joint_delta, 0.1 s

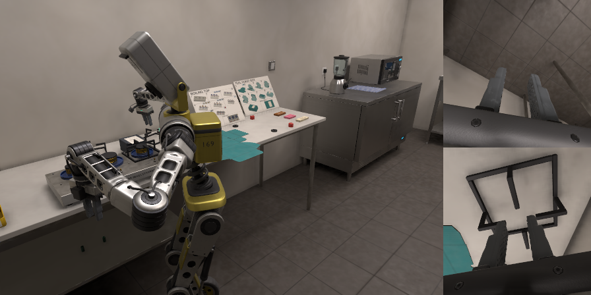R joints 74 95 -78 48 -99 88 -90, 195 -773 124, -16 -14 -98, 70 -72 -1, 27. L joints 55 72 -41 128 91 -108 102, 332 300 163, 0 0 -100, -77 63 0, 30. Torso joints 437. Base. Camera 83 1168 702, -17 -91 -37, -98 19 -3

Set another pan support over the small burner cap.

R474494464493542456510500 L500499500500500500500500
